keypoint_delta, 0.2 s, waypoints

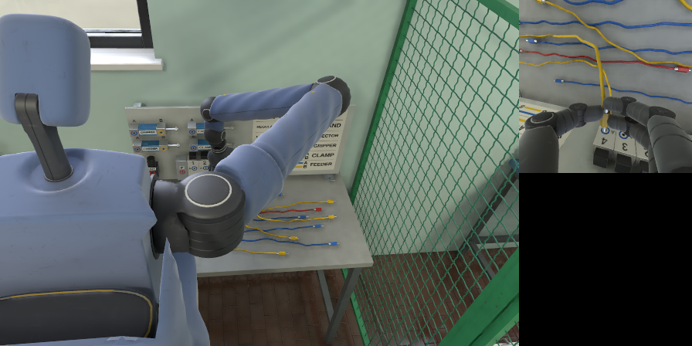R -71 1107 1186, 18 96 22, -97 21 -12, 1, tips 0 -14 159, 15 5 161, -15 14 162. Base. Camera 1289, 3 68 74, 100 -5 0

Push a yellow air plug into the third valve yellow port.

R472545500495500500503498501t500519488i500483489m500481489 B500500501
